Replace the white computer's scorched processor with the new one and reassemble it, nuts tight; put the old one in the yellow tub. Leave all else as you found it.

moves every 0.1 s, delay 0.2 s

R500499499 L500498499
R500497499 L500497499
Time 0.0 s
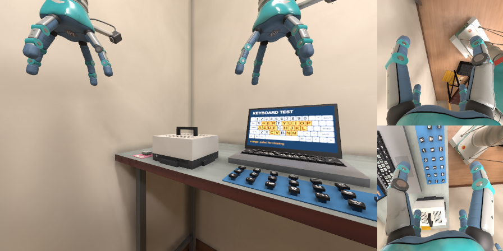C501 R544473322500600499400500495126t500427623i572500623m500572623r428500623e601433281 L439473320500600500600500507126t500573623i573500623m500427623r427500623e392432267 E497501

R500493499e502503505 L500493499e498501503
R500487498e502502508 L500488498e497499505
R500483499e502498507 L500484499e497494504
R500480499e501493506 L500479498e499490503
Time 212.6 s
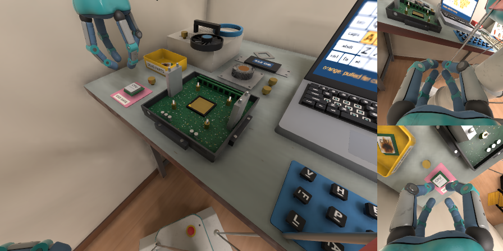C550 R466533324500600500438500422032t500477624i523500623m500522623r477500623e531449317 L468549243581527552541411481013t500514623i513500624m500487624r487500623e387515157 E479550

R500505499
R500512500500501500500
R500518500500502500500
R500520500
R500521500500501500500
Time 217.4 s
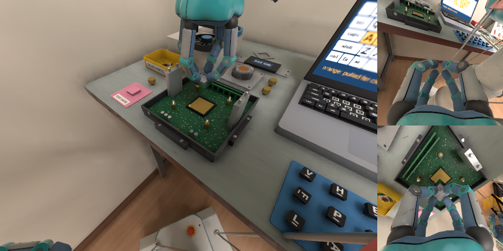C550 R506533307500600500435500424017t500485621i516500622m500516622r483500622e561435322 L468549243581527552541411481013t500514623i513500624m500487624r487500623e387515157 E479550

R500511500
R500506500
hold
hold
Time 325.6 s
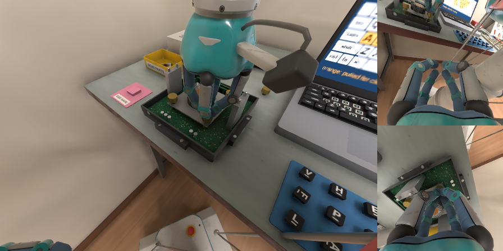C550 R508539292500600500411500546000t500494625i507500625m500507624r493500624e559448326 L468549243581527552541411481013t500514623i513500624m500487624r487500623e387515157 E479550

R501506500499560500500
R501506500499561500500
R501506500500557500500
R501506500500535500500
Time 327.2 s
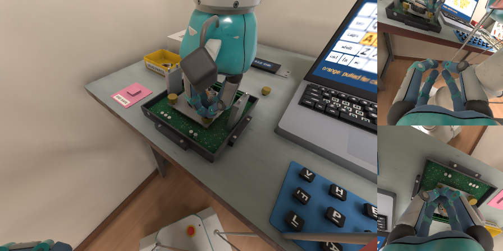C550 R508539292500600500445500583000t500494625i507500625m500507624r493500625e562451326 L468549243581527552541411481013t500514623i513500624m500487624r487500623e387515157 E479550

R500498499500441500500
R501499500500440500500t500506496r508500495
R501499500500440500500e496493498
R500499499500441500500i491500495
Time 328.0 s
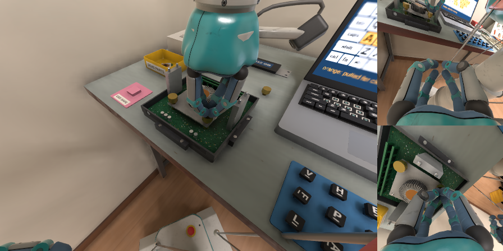C550 R508538292500600500431500428000t500493624i507500625m500507624r493500624e559445325 L468549243581527552541411481013t500514623i513500624m500487624r487500623e387515157 E479550

R500499500500441500500t500506497e496493498
R501499499500441500500
R500499499500441500500r507500496
R500499499501440500500t500505497e495494498
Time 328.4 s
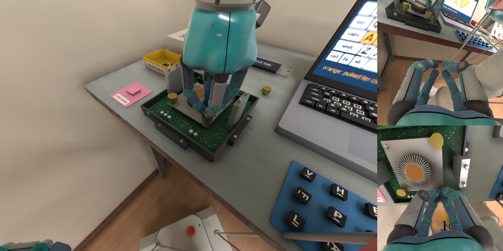C550 R508538293500600500513500401000t500493624i507500625m500507624r493500624e557442324 L468549243581527552541411481013t500514623i513500624m500487624r487500623e387515157 E479550

R500499500501440500500i493500496
R500499500500441500500
R501499500500441500500e497494498
R501499500500441500500t500505497
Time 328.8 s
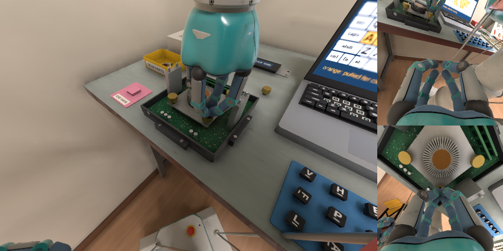C550 R508538292500600500586500449001t500493624i507500625m500507624r493500624e555439323 L468549243581527552541411481013t500514623i513500624m500487624r487500623e387515157 E479550

R500500499500445500500
R500505499500465500500m500494496
R500510500500491500500i493500496
R500508499500523500500
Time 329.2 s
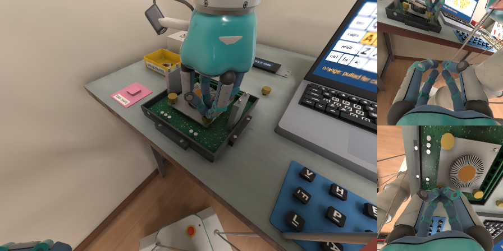C550 R508539292500600500596500527001t500493624i507500624m500507624r493500624e553438322 L468549243581527552541411481013t500514623i513500624m500487624r487500623e387515157 E479550

R500508499499548500500e500512503
R500508500499558500500i493500497m500493497
R500508500499560500500t500506497i492500497r507500497
R500508499499561500500
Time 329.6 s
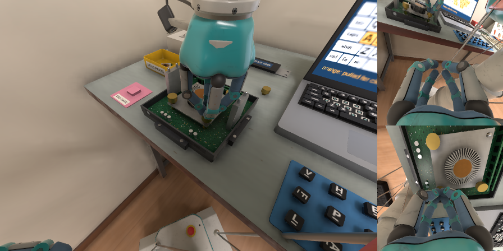C550 R508539293500600501599500486001t500493623i507500623m500507623r493500623e553439323 L468549243581527552541411481013t500514623i513500624m500487624r487500623e387515157 E479550

R500508499499561500500r508500497
R500508499499561500500i491500497e502514504
R500508499499561500500e501513503
R500508499499561500500t500507498
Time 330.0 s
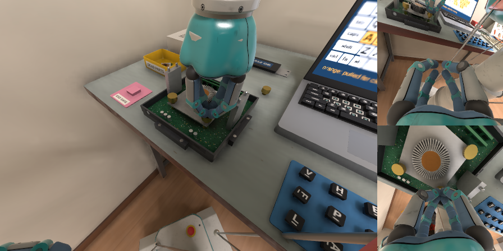C550 R508539293500600500552500414001t500493624i507500624m500507623r493500624e556443324 L468549243581527552541411481013t500514623i513500624m500487624r487500623e387515157 E479550

R499508499499561500500m500492496r508500496
R499508500499561500500i491500496
R499508500499561500500t500507497m500492497
R499508499500561500500
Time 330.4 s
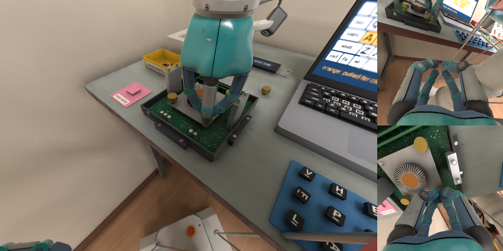C550 R508539293500600500465500406000t500494624i507500624m500507624r493500624e558446325 L468549243581527552541411481013t500514623i513500624m500487624r487500623e387515157 E479550

R499508500500561501500e501514502
R499508500499561501500
R499508500499561501500
R499508500499561501500
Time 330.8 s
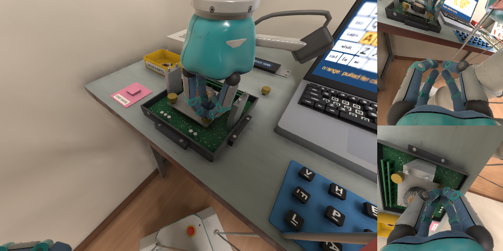C550 R508540293500600501405501469000t500494625i507500624m500507624r493500624e560450326 L468549243581527552541411481013t500514623i513500624m500487624r487500623e387515157 E479550

R499508500499561500500e504517502
R499508500499561500500e501515501
R499508500500561500500e503514502
R499508500500561501500r509500496
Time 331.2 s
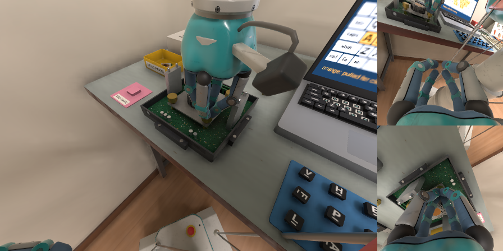C550 R508539293501600500416501555000t500494625i506500624m500507624r493500624e563454327 L468549243581527552541411481013t500514623i513500624m500487624r487500623e387515157 E479550

R499508500500561501500
R499508500500561500500
R499508500499557500500e503514501
R499508500499536501500e501509500
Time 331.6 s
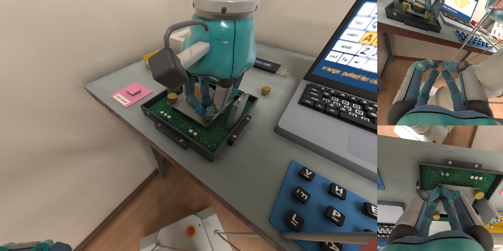C550 R508540293500600500490500600000t500494625i506500624m500507624r493500624e564459327 L468549243581527552541411481013t500514623i513500624m500487624r487500623e387515157 E479550

R500508500500514501500e501509500
hold
hold
R500501500
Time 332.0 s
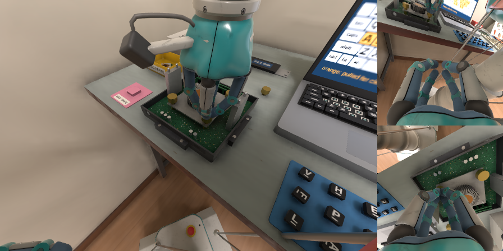C550 R508540293499600500532500595000t500494625i506500624m500507624r493500624e566461327 L468549243581527552541411481013t500514623i513500624m500487624r487500623e387515157 E479550

R500496500500497500500
R500495500500476500500m500492496
R500496500500453500500
R500498500500443500500m500493496
R500499500500441500500e495489499
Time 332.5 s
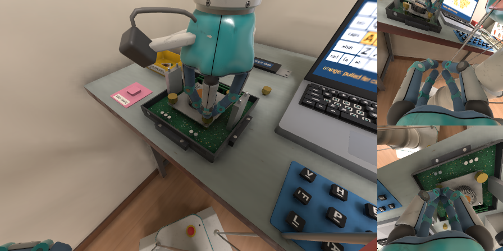C550 R508539292500600500518500598000t500494625i507500625m500507624r493500625e566460327 L468549243581527552541411481013t500514623i513500624m500487624r487500623e387515157 E479550

R500499499501441500500
R500498499501441500500
R501499499500440500500m500492496
R500499500500440500500
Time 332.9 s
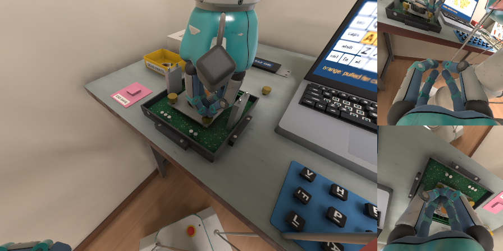C550 R508538292500600500436500577000t500494625i507500625m500507624r493500625e564456327 L468549243581527552541411481013t500514623i513500624m500487624r487500623e387515157 E479550

R500499500500441500500e496491499
R500499500500441500500m500493496r508500495
R500499500501441500500t500506496
R501500499501441500500i491500495
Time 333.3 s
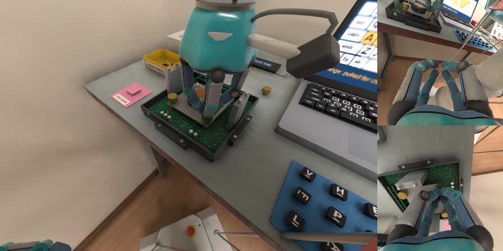C550 R508538292500600500400500498000t500494625i507500625m500507624r493500625e563453326 L468549243581527552541411481013t500514623i513500624m500487624r487500623e387515157 E479550

R500499499500440500500r508500496e494491498
R500499500500440500500
R500499500500441500500i492500496
R501499499500441500500
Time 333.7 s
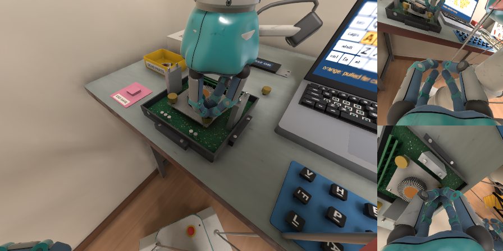C550 R508538292500600500439500420001t500493624i507500625m500507624r493500624e561449326 L468549243581527552541411481013t500514623i513500624m500487624r487500623e387515157 E479550

R501499500501441500500t500506497r507500496
R500499499501440500500e494492498
R500499499500440500500
R500499500500441500500t500505497i493500496
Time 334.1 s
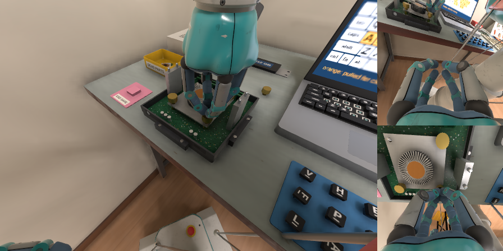C550 R508538293500600500524500403001t500493624i507500625m500507624r493500624e560447325 L468549243581527552541411481013t500514623i513500624m500487624r487500623e387515157 E479550

R500499500500441500500
R501499500500441500500e495492497
R501499500500441500500
R500499499500444500500t500505497m500494496
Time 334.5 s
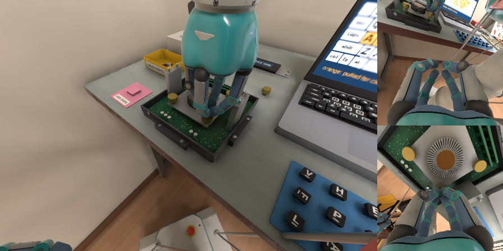C550 R508538292500600500591500458001t500493624i507500624m500507624r493500624e558444324 L468549243581527552541411481013t500514623i513500624m500487624r487500623e387515157 E479550

R500505499500465500500
R500510500500492500500
R500508500500523500500r506500497
R500507499500547500500r507500497
